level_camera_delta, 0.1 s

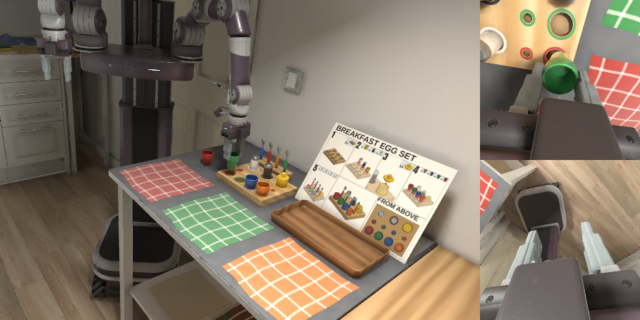R -571 357 1298, 1 100 0, -100 1 -6, 55. L 38 565 1274, -1 100 0, -76 -1 -65, 43. Base. Camera 1474, 5 42 91, 99 -11 0

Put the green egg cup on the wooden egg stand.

R500500500 L526504476500500499490 B500500500
